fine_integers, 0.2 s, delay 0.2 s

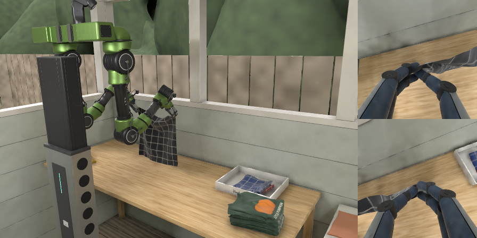R 531 -188 1214, 59 0 -81, -21 -97 -15, 0, tips 0 -9 147, 12 8 148, -12 6 148. L 531 134 1208, 59 0 -81, -27 -94 -20, 0, tips 0 4 145, 12 -4 148, -12 -3 146. Base. Camera -912 -1355 1659, 77 59 -25, 61 -79 -2
53114,-18823,121431,-28929,3757,-9437,0,0,-869,14736,1151,801,14839,-1152,597,14845,53078,13449,120821,-28506,4941,-9220,0,0,380,14507,1151,-406,14800,-1152,-336,14571,0,0,0

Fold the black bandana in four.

53117,-18818,121430,-28928,3756,-9438,0,0,514,14143,1151,-309,14363,-1151,-634,14373,53079,13439,120833,-28503,4942,-9229,21,0,-457,14118,1151,595,14354,-1152,179,14420,-11,-7,-1
